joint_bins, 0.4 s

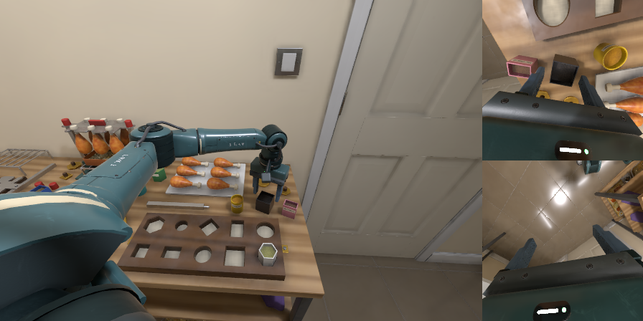R joints 143 81 -111 112 -70 115 -146, 330 -399 330, 0 0 -100, 0 100 0, 110. L joints 80 41 -88 80 -96 85 -134, 534 241 72, -2 0 -100, -11 99 1, 67. Torso joints 340. Base. Head 34 34. Camera 102 50 526, 68 46 -57, 56 -83 0

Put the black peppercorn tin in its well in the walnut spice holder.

128 128 128 128 128 128 128 255 120 127 126 122 124 118 124 156 128 128 128 128 128 128
